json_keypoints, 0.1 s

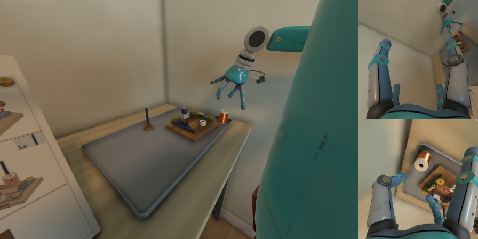R 301 -598 134, 38 -12 -92, 34 94 2, 57, tips 0 -37 123, 96 0 108, 0 33 123, -94 0 110. L 338 -20 425, 28 -96 -7, -92 -25 -29, 126, tips 0 73 123, 73 0 123, 0 -73 123, -73 0 123. Base. Head -51 24. Camera 134 -72 251, 57 -71 -41, -78 -62 0
{"right": {"points": [255.0, -584.5, 244.0, 287.3, -634.8, 133.0, 313.9, -562.0, 134.7], "thumb": [0.0, -37.5, 123.4], "index": [96.2, 0.0, 108.4], "middle": [0.0, 33.4, 123.2], "ring": [-94.5, 0.0, 110.2]}, "left": {"points": [304.9, 95.4, 433.0, 270.7, -37.5, 403.1, 405.6, -1.6, 446.1], "thumb": [0.0, 72.7, 123.1], "index": [72.8, 0.0, 123.1], "middle": [0.0, -72.8, 123.1], "ring": [-72.8, 0.0, 123.1]}, "base": [0.0, 0.0, 0.000], "head": [-0.898, 0.418]}

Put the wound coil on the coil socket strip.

{"right": {"points": [244.7, -591.0, 216.4, 275.1, -639.6, 105.6, 300.1, -576.2, 105.6], "thumb": [0.0, -35.5, 123.5], "index": [97.2, 0.0, 108.4], "middle": [0.0, 32.4, 123.2], "ring": [-96.5, 0.0, 108.2]}, "left": {"points": [305.0, 95.4, 432.9, 270.9, -37.6, 402.9, 405.8, -1.6, 446.0]}, "base": [-0.1, 0.0, 0.000], "head": [-0.896, 0.416]}
